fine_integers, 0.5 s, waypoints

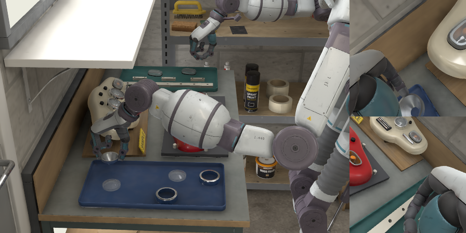R 464 -390 119, 0 0 -100, 91 42 0, 0, tips 24 48 133, 28 65 136, 9 54 86. L 740 265 64, 1 1 -100, -100 9 -1, 31, tips 22 -22 153, 22 -93 154, 9 -55 79. Base. Camera 451 1592 925, 6 -88 -48, -100 -6 -1
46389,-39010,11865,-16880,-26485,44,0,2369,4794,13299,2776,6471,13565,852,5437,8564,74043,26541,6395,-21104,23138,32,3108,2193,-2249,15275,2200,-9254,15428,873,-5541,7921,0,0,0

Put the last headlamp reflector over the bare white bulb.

46362,-38984,11900,-16881,-26487,44,0,2465,4979,13190,2792,6341,13450,849,5444,8562,67969,26105,10254,-20735,23538,93,1575,2195,-2904,15187,2286,-8582,15337,875,-5490,7955,7,11,2
